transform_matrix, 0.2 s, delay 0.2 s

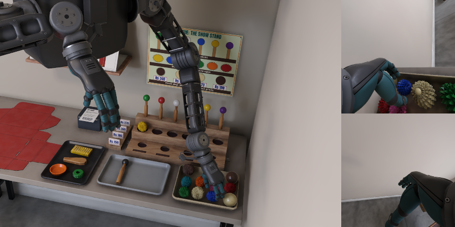R 422 -201 668, 0 0 -100, 100 0 0, 96, tips 15 -12 123, 21 106 124, 4 106 125, -13 107 122. L 377 358 55, 3 21 -98, -99 17 1, 59, tips 15 -10 124, 23 -83 125, 6 -84 126, -10 -40 66. Base. Camera 1091 -641 1170, -60 60 -53, 68 73 7
right matrix: 0.000 1.000 -0.001 0.422 1.000 0.000 0.000 -0.201 0.000 -0.001 -1.000 0.668; gripper: 0.096; thumb: 0.015 -0.012 0.123; index: 0.021 0.106 0.124; middle: 0.004 0.106 0.125; ring: -0.013 0.107 0.122
left matrix: -0.167 -0.986 0.031 0.377 -0.963 0.169 0.210 0.358 -0.212 0.005 -0.977 0.055; gripper: 0.059; thumb: 0.015 -0.010 0.124; index: 0.023 -0.083 0.125; middle: 0.006 -0.084 0.126; ring: -0.010 -0.040 0.066
base: 0.000 0.000 0.000

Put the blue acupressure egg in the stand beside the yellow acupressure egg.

left matrix: -0.166 -0.986 0.031 0.379 -0.963 0.169 0.211 0.358 -0.213 0.005 -0.977 0.029
